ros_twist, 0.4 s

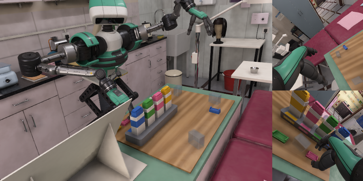R 419 -315 58, 1 0 -100, 100 1 1, 45, tips 15 17 125, 24 77 125, 6 77 125, -10 40 66, -21 39 59. L 584 168 365, 1 -1 -100, -100 0 -1, 96, tips 15 12 123, 21 -106 124, 4 -106 125, -13 -107 122, -28 -104 102. Base. Camera 997 -918 546, -58 71 -40, 79 60 -9

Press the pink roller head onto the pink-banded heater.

right_twist: {linear: {x: 0.001, y: -0.001, z: -0.041}, angular: {x: 0.02, y: 0.02, z: 0.03}}
right_gripper: {position: 0.045}
right_thumb: {thumb_x: 0.000, thumb_y: 0.000, thumb_z: 0.000}
right_index: {index_x: 0.000, index_y: 0.000, index_z: 0.000}
right_middle: {middle_x: 0.000, middle_y: 0.000, middle_z: 0.000}
right_ring: {ring_x: 0.000, ring_y: 0.000, ring_z: 0.000}
right_little: {little_x: 0.000, little_y: 0.000, little_z: 0.000}
left_twist: {linear: {x: 0.000, y: 0.000, z: 0.000}, angular: {x: 0.00, y: 0.00, z: 0.00}}
left_gripper: {position: 0.096}
left_thumb: {thumb_x: 0.000, thumb_y: 0.000, thumb_z: 0.000}
left_index: {index_x: 0.000, index_y: 0.000, index_z: 0.000}
left_middle: {middle_x: 0.000, middle_y: 0.000, middle_z: 0.000}
left_ring: {ring_x: 0.000, ring_y: 0.000, ring_z: 0.000}
left_little: {little_x: 0.000, little_y: 0.000, little_z: 0.000}
cmd_vel: {linear: {x: 0.000, y: 0.000}, angular: {z: 0.000}}
